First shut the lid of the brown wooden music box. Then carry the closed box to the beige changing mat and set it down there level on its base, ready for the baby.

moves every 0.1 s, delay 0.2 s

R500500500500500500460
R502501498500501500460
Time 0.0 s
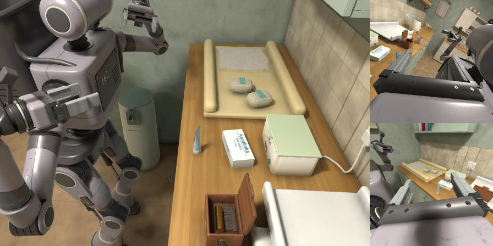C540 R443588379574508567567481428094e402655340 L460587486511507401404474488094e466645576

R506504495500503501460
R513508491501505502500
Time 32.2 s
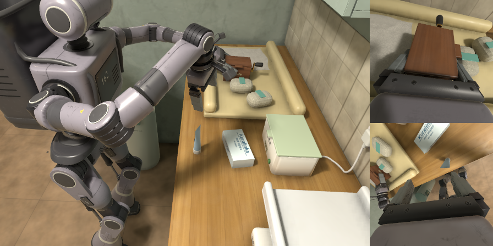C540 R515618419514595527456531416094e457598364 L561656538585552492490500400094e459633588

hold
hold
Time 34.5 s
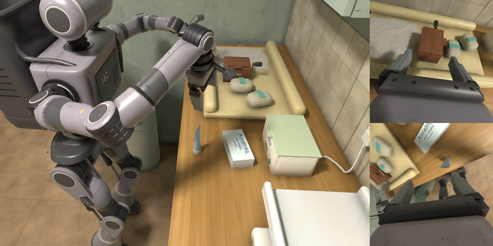C540 R515618419514595527456531416094e457598364 L535635540585553493491501400094e445624598

hold
hold
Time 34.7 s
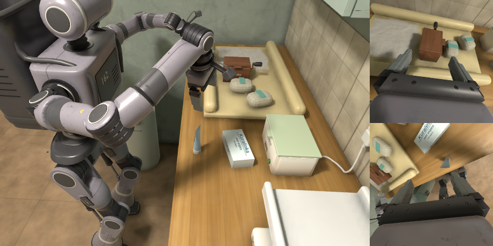C540 R515618419514595527456531416094e457598364 L533632540584553492491501400094e444623599

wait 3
L501501501
hold
hold
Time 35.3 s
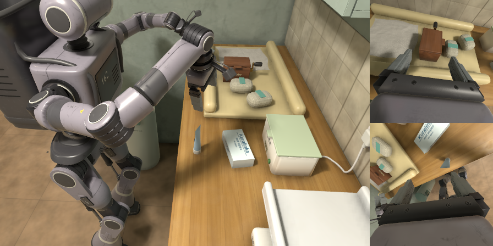C540 R515618419514595527456531416094e457598364 L533632540584553492491501400094e443623599

hold
hold
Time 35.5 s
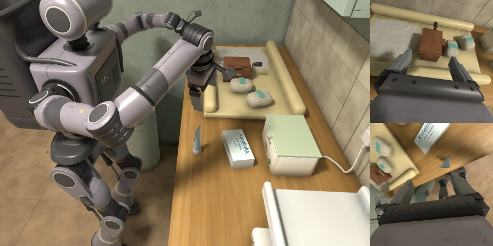C540 R515618419514595527456531416094e457598364 L533632540584553492491501400094e443623599

hold
hold
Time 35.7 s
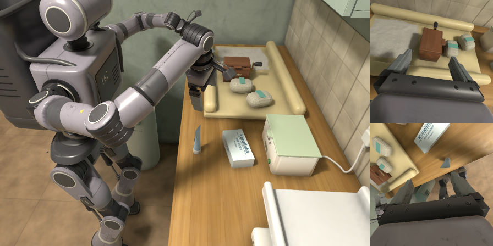C540 R515618419514595527456531416094e457598364 L533632540584553492491501400094e443623599

hold
hold
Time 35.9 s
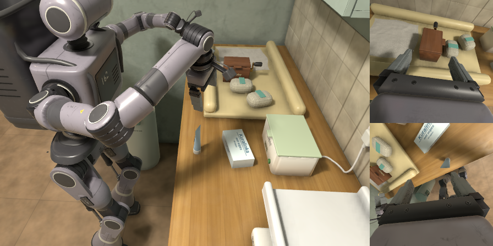C540 R515618419514595527456531416094e457598364 L533632540584553492491501400094e443623599

hold
hold
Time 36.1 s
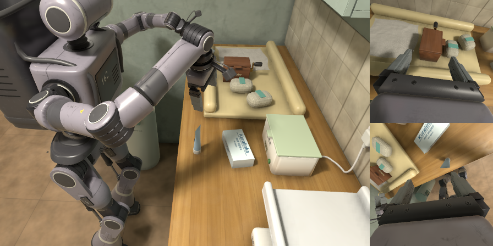C540 R515618419514595527456531416094e457598364 L533632540584553493491501400094e443623599

done
